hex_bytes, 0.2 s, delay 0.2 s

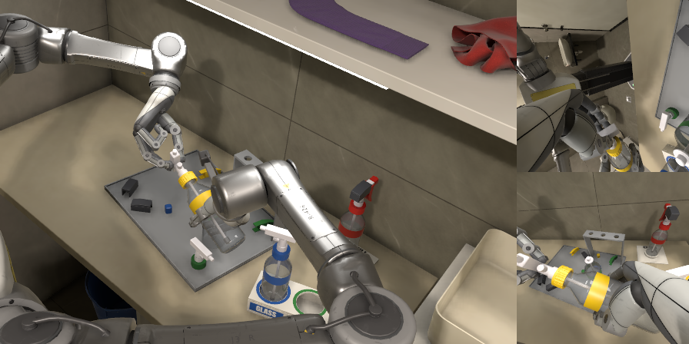R -37 772 783, -62 76 18, 66 38 65, 19, tips 16 32 132, 25 70 134, 6 64 133, -11 68 130. L -108 699 879, 57 54 -62, 81 -28 51, 10, tips 16 -35 134, 25 -62 135, 6 -60 135, -12 -47 60. Base. Camera 976, 6 63 78, 99 -10 0

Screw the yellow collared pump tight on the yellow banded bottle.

800800800800800800FB18007F38017FC80C7F58008008008008008008177FA807708831C6FFFF800800800800800800800800800800800800800800800
